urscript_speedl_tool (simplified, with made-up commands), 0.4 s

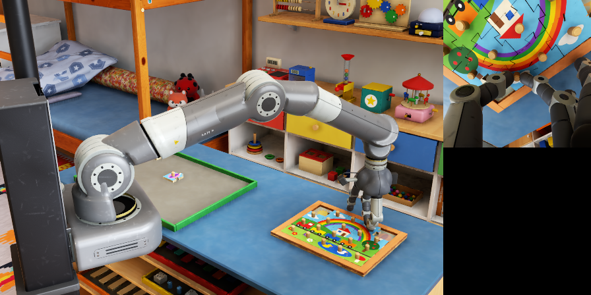R 414 808 1343, 0 100 0, -4 0 100, 8, tips 0 -17 175, 30 95 176, 0 14 178, -30 95 177. Base. Camera 845, -1 39 92, 100 2 0

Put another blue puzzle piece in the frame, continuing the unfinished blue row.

speedl(in_tool([0.004, 0.001, -0.026, 0.00, 0.00, -0.01]), a=5)
rq_move(209)
set_thumb([0.000, -0.024, 0.000])
set_index([0.000, 0.045, -0.027])
set_middle([0.000, 0.026, 0.001])
set_ring([0.000, 0.045, -0.025])
set_base([0.000, 0.000, 0.000])
